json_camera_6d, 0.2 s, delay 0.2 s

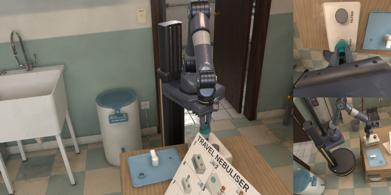R 261 125 1192, 8 88 46, -86 29 -41, 21. Base. Camera 834, -7 -88 -47
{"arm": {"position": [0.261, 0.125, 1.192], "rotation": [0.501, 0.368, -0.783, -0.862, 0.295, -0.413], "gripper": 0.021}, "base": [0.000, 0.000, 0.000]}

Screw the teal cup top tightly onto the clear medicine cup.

{"arm": {"position": [0.260, 0.125, 1.192], "rotation": [0.388, 0.402, -0.829, -0.919, 0.245, -0.311], "gripper": 0.000}, "base": [0.000, 0.000, 0.000]}
